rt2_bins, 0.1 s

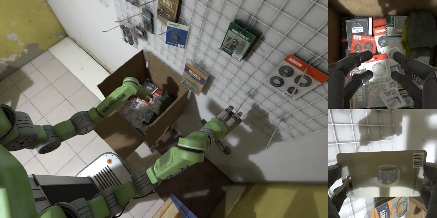R 709 -289 1255, 85 -4 -53, -53 0 -85, 101, tips 19 -63 146, 18 55 146, -18 56 146, -18 -56 146. L 647 160 883, 37 4 -93, 10 -99 0, 31, tips 18 23 146, 18 -23 147, -18 -23 147, -18 23 147. Camera 369 -281 1913, 27 26 -93, 75 -66 3

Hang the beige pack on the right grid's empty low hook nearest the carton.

0 129 128 128 128 129 128 76 128 126 128 128 131 128 128 131 128 128 125 128 128 128 128 128 128 128 193 128 128 128 128 128 128 128 128 128 128 128 128
